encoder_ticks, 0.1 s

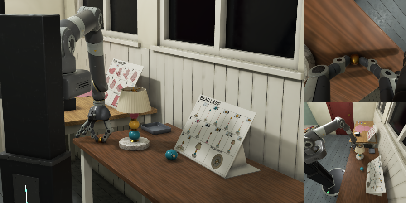R joints -11 74 5 82 -18 29 -75, 623 149 25, 0 0 -100, 0 100 0, 19, tips 0 -24 175, 30 119 162, 0 19 177, -30 116 165. Torso joints 904. Base. Camera -1378 -1000 749, 90 38 -23, 39 -92 0
1920,2886,2103,2978,1839,2380,1193,19,0,-24,175,30,119,162,0,19,177,-30,116,165,904,0,0,2048

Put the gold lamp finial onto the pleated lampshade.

1920,2884,2104,2979,1839,2380,1193,4,0,-14,172,30,111,168,0,7,173,-30,110,169,904,0,0,2048
